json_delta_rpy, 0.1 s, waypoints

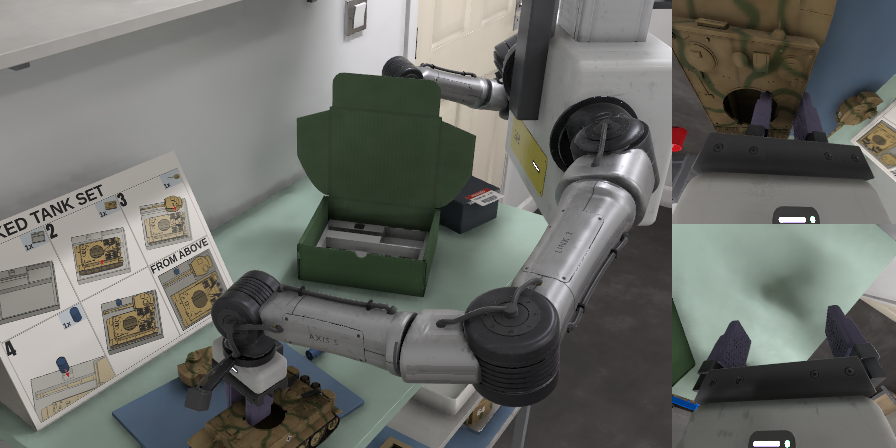R 304 -449 107, 33 0 -94, 0 -100 0, 94. L 554 387 88, 5 -7 -100, 68 -72 9, 28. Base. Camera 481 1198 832, -5 -87 -49, -100 5 1

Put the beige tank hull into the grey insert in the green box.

{"right": {"position": {"x": 0.1, "y": -1.2, "z": 0.2}, "rotation": {"roll": -0.2, "pitch": 0.1, "yaw": 0.0}}, "left": {"position": {"x": -35.9, "y": -83.3, "z": 14.2}, "rotation": {"roll": 0.7, "pitch": 0.1, "yaw": -15.5}, "grip": 0.00}, "base": {"forward": -0.1, "left": 0.0, "turn_left": 0.0}}
